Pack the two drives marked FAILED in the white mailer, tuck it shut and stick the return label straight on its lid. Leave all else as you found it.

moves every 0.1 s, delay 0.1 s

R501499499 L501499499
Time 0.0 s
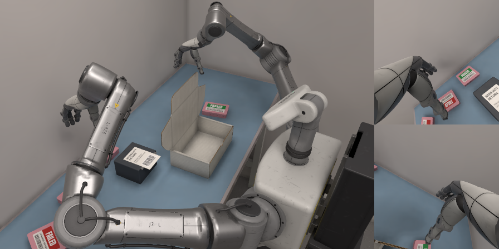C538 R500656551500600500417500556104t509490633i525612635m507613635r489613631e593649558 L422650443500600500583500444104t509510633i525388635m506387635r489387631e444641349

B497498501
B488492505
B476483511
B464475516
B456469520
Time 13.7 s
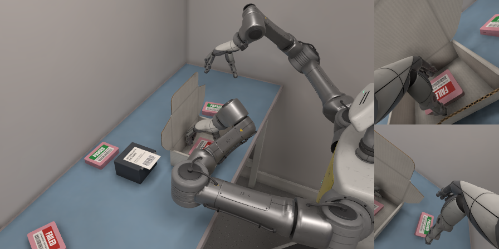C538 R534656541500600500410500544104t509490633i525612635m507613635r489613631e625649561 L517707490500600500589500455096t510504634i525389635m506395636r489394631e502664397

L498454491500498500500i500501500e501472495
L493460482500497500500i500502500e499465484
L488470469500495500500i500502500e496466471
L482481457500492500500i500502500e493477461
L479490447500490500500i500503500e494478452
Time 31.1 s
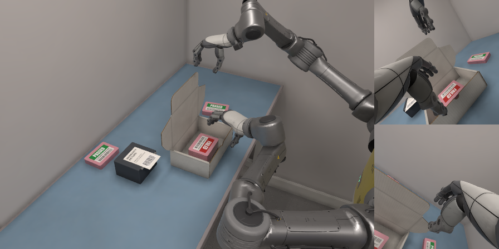C538 R514637518479597511413477544054t513517634i525587635m506588635r489590631e616636539 L532680472470588536558547434094t510504634i525394635m507394636r489394631e531652355

R453486475503500507500i500502500 L495510491507507505500
R460487480503500506500 L499507496504504503500
R469488484503500506500
R484493492
hold
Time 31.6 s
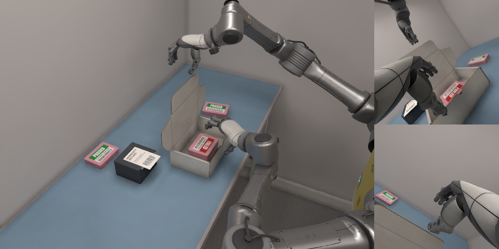C538 R493630506471594515416467542059t512513634i525589635m506588635r489589631e602630519 L529683469467583545549556433094t510504634i525394635m507394636r489394631e532662344

R501499502 L501499501
hold
hold
hold
hold
L502499501
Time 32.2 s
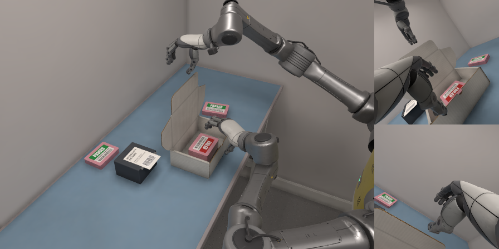C538 R492630506470594516416466542059t512513634i525589635m506588635r489589631e601630518 L529683469467583545549556433094t510504634i525394635m507394636r489394631e532662344

R503498501 L502499502
hold
hold
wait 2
Lt501491502i500494499m500498500
Lt506462503i501478492m500485499r499493499
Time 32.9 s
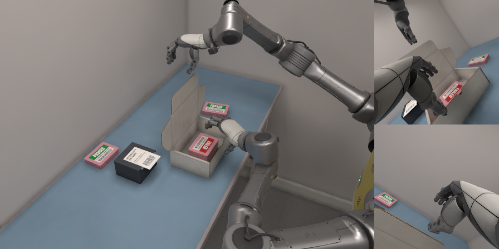C538 R492630507470594516416466542059t512513634i525589635m506588635r489589631e602630519 L529683469467583545549556433094t510504634i525394635m507394636r489394631e532662345

Lt512430494i502466482m499466494r497477494
Lt517412472i503462473m498457485r495468488
Lt514432467m498460477r494468483
Lt508464475i501488489r495474480
Li500495495m500489489
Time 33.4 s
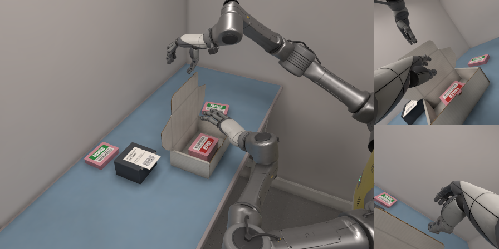C538 R492630507470594516416466542059t512513634i525589635m506588635r489589631e602630519 L529683469467583545549556433045t528405611i529348607m505340616r483355616e532662345

Lt502494493i500498498r499493493
L501499501t501496496
R497503499 L497498507r500499499
R491508497 L492498516
R487514495 L486498523500501500500e496502518
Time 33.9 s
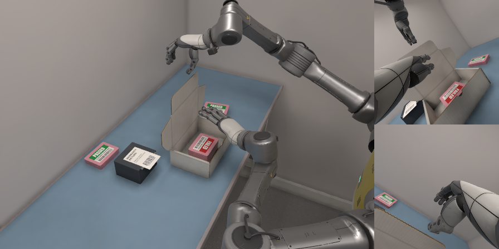C538 R491631506470594516416466542059t512513634i525589635m506588635r489589631e601630518 L528683471467583545549556433040t530396601i529345605m505334610r481344605e532662346

R487517494500501500500 L483498527e496501521
R493517492 L483498526e497500522
R502515490 L486499522
R512511489 L490499515501500501500
R520507488 L494499509
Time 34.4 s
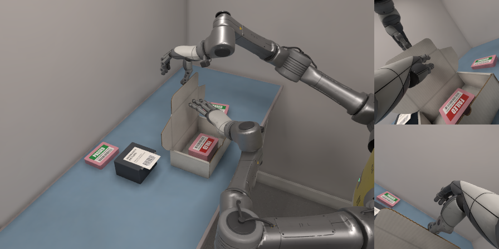C538 R487640502470594516416466543059t512513634i525589635m506588635r489589631e598634516 L520683483468583545549555433040t530395601i529345605m505334610r481344605e530661355

R525506487 L498501503
R526508486 L500502501r500500501
R525513486t499496500 L501505500
R523517487t499494500e505513514 L500507501r499500500
R520522490t499493500 L500511501
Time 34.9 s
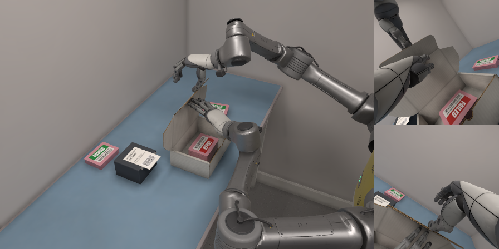C538 R499644496469594516417465543054t513518634i525589635m506588635r489589631e602636524 L519683484466582546548558434039t530395601i529345605m505334610r482343605e530664357

R515526492t499491500 L498515501
R508529496t498490500 L497521501r498502502
R502530500t498488500 L497524501r497502503
R498526504t498488500 L498525499r496503503e500513500
R496520507t498490500 L500523496r496503503
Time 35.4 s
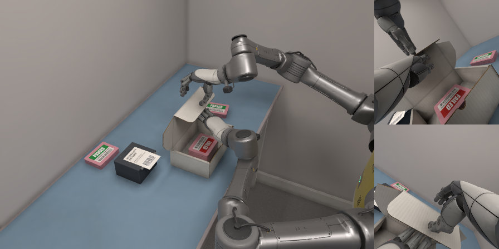C538 R504657493469594516416466543059t513514634i525589635m506588635r489589631e604643530 L518692485466582546548558434039t530395601i529345605m505334610r482342604e529670357

R501506511499500500500 L502517487
R508493516 L503510477500500498500
R518481523497500501500t500501500 L501500465501499496500r501499499
R525477529494500502500t500503501 L496493457502498492500e509493455
R530480537488501503500t501504501e530509531 L486485454505497486500e513484447
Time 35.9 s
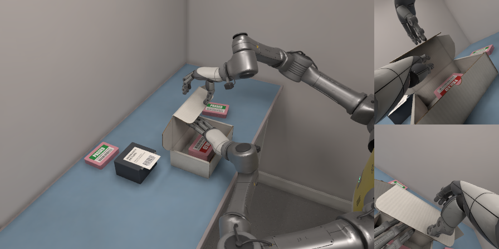C538 R508656501469594513416467544066t511506634i525589635m506588635r489589631e608645535 L518698473469583547551556435039t530395601i529345605m505334610r480344606e531675348

R533486540482501504500t501504501e535519535 L478479454508495480500r501500500e517479446
R534494543477501505500t501503500 L471475456511494474500e520476449
R536498543474501506500t500503500 L469471458512493471500
R536507540471501506500 L470472462513493470500
R534514534470501507500 L474475468513492470500
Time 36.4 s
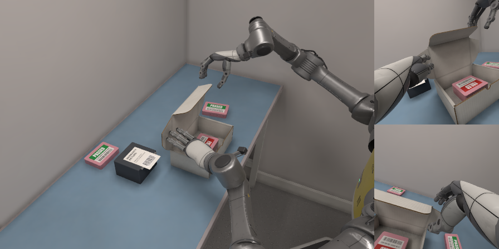C538 R524652520462590479419479555060t512512634i525589635m506588635r489589631e627654553 L507686451498580560576540449039t530395601i529345605m505334610r481344605e541664322

R532525528468501507500 L478482475513492469500m500501501
R530534523467501507500 L483487482513492469500m500500501
R528540518467500507500 L486491488513493471500
R526542514468500507500e541564504 L489493491512493472500e503491498
R522538511472501506500e534558498 L492495493510494476500e502492500
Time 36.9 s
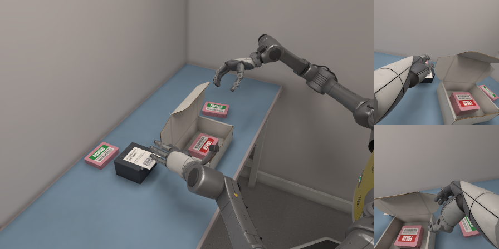C538 R538666531453561437421503561059t512513635i525589635m506588635r489589631e652679565 L498678441526555579594504466040t530395601i529345605m505334610r481344605e548655312

R518531508478501504500e526547495 L494495494508495481500
R511518505486500503500 L496497496505497488500
R504507501
hold
hold
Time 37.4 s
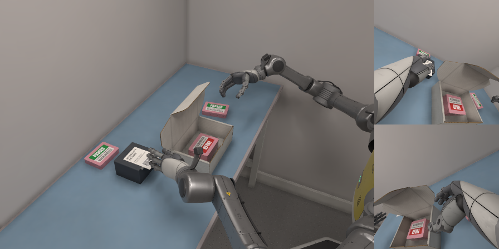C538 R544676534450539423421516560059t512513635i525589635m506589635r489589631e664698564 L496676440533539586594484471039t530395601i529345605m505334611r481344605e549652311

hold
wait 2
R500499498 L502500499
hold
R501499499
hold
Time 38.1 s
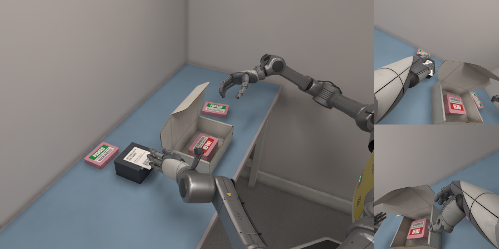C538 R544676533450540423421516560059t512513635i525589635m506589635r489589631e663698564 L496676439533540586594485471039t530395601i529345605m505334611r481344605e549652311

hold
Rt500501500i500502500
Rt502513501i501517498m500509502r500503500
Rt507543497i503539490m500529502r499516500
Rt513568484i503549480m499551492r496539494
Rt515572468i502542476m498557479r493556479
Rt511550469i501525481
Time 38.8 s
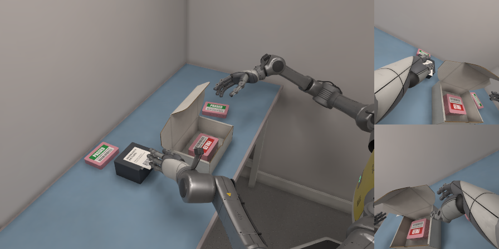C538 R544676533450540423421516559054t519554632i527628626m506621637r487610631e664698564 L496676439533540586594485471039t530395601i529345605m505334611r481344605e549652311

Rt506523481i501513488m499518487r496523483
Rm500510491r499509491
Rt501503497m500507493
R497500500500501500500 L498500503500499500500
R486501500499502502500r500501499 L492501511502498500500
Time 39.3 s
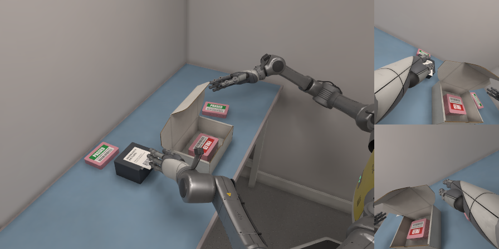C538 R544676533450540423421516560040t530603602i529655605m505664612r481656606e664698564 L496676439533540586594485471039t530395601i529345605m505334611r481344605e549652311

R475501501499503503500 L486502520504496501500
R465503502499504505500 L480503527505495502500
R462502501498505506500 L480503530506494502500
R464503498498505506500 L483503531507494502500
R470503494498505506500 L489503528507494501500
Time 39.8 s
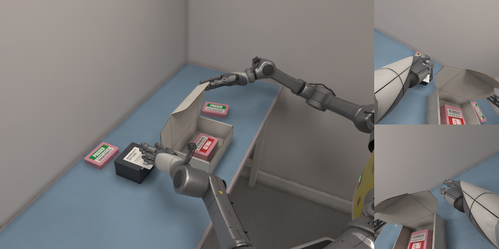C538 R530677534444535425423512563039t530605601i529655605m505665610r481657605e653701561 L488677450526535590596488476039t530395601i529345605m505334611r481344605e542662320

R479502489499505506500 L497502523506495501500
R488501486499505506500 L505501518506496501500
R497500484499505505500 L512500512505496502500
R502500482498504504500 L516501508504496501500
R506499481499504503500 L519500506504496501500
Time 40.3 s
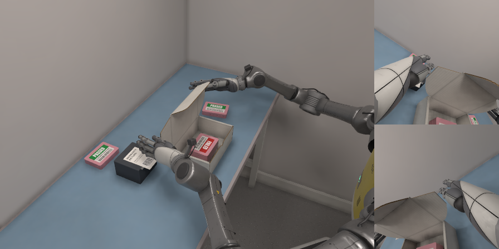C538 R520678529435527429428507569039t530605601i529655605m505665610r481657605e647704557 L486678461518527595598493483039t530395601i529345605m505334611r481344605e537681330

R508499480499504503500 L521499506504496501500
R509499477500504502500t500499501 L525499507503496501500t499502502
R509499474500503501500e496510494 L527499508501497501500t498506508
R508498473501501500500t498493509 L528498509
R508498476502499498500t498493510 L526498508498502501500t497509512e497495506
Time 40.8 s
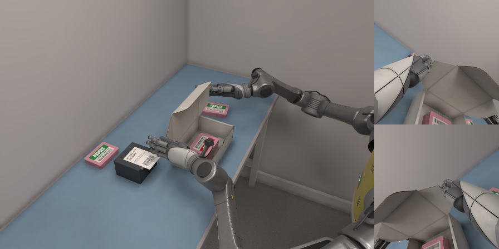C538 R524678520428522434434505575032t533612591i529655605m505665610r481657605e650708557 L495678463509522597600494493032t533388591i529345605m505334611r481344605e539695332

R508500481503495496500t498492510 L521500505496506500500t498507509e497485497
R508499485503491495500t498491510 L517499502494509499500t498507508
R507499489502488494500t498492508 L513498500494511499500
R506498493502487495500t499494506 L509498499494513499500
R505498496502486495500t500498502 L506498498495514499500
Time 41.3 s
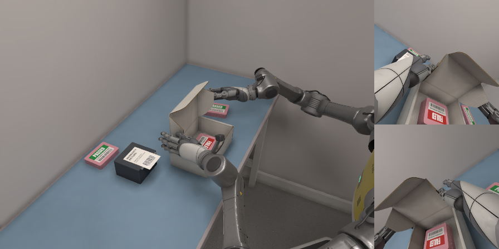C538 R528678511435528429428507569041t530603603i529655605m505665610r481657605e649706557 L505678466518528594598493483042t530398604i529345605m505334611r481344605e538688331

R504498497502486496500t499498503 L504498498495514500500
R502498499503486496500 L502498499495514500500t499502502
R501498499503486497500t499498503 L501498499495514500500t500502502
R501498500503487497500t499496504 L500499498495513501500t500501501
R502499500502488497500t500498502 L499499498495511501500
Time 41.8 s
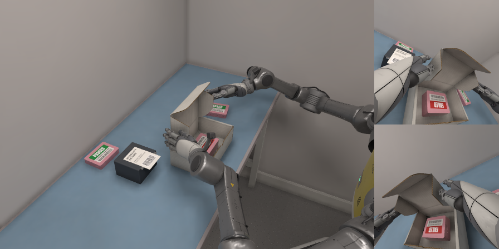C538 R530678510456536418414510550042t530602604i529655605m505665610r481657605e647702558 L507678465541535584591490460042t530398604i529345605m505335611r481344605e538667328

R501499500502490497500t500499501 L499499498496509501500t500501500e500465511
R501499500502492498500t499498503 L502498499497507501500t500500499e499480510
Rt499498503 Lt500501501
Rt500499501 L503499500499502500500t500499500
hold
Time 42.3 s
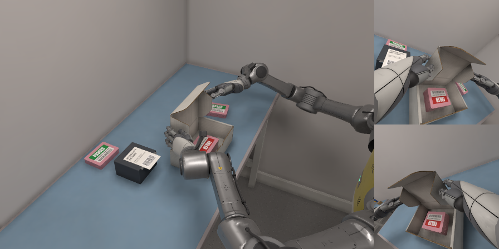C538 R531678510471540413408512537042t530602604i529656604m505665610r481657605e642701557 L507678464551539576585488449042t530398603i528345604m505334611r481344605e538652330

Rt500501499
Ri500499501 Lt500500499i501501501
R501500498t500501499 L504500500499501501500t500501500
R504500496502498501500t500501498i500499500 L507500499499503502500t500500499
R508502495504496501500t500502498i500498501 L511501497498505504500t500501502
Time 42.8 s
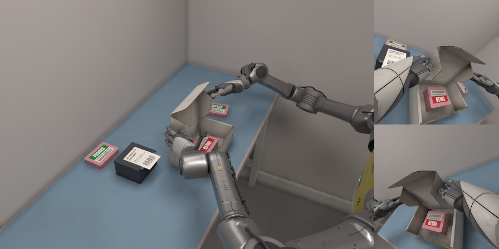C538 R531678510471540413408512537042t530603603i529656603m505665610r481657605e642701557 L507678464552540576585488448041t530396601i529344603m505334611r481344605e538652330

R513504493506494502500i500498502 L515504495498506506500t499502503
R516506492508493502500i501498502 L519506493497507508500t500500501i501503504
R518509491510493502500i501496505 L520509492496508510500t500499499e502499496
R519511492512492502500t500499501i501496505 L520512490495508512500i501505506
R520514492513492502500i501496506 L519515490494508512500t500499499
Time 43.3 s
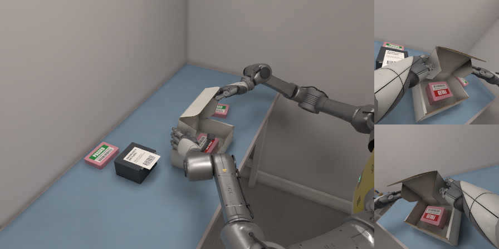C538 R537681508476549416405505530041t530605601i529657601m505665610r481657605e646701558 L513681460553549569581495442042t530396602i529342600m505334611r481344605e540652327

R519516493514492502500i501494507 L518517490493509512500t500499499m499500500
R517518494514492502500t500501499i501496505 L517519490493509513500i502506507
R515519495514492501500i501494507 L515520491492509513500t500501500i502507507m499501500
R514519495514492500500t501502497 L513520493492508512500t500501500i502507507
R512518497514492500500 L511519494492508511500t500498498i502505506
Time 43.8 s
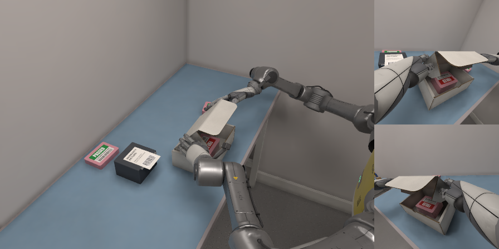C538 R546690506481566427402494520042t530603603i529656603m505667608r481657605e652702560 L520689453547567558574506433042t530396602i528345604m505333608r481344605e542651322

R510517498512493500500m499497503 L510517494493507510500t500498498
R508513498510494499500m498496505 L507514495494506508500m499502502
R505508499507496499500m498496505 L505509497495504505500t501497496i500504504m499502503
R502500499504499498500 L503502499497502502500t501496495i499504504m499503504
R499492501500502498500m498494507 L500492500498499499500i499503504m498504505
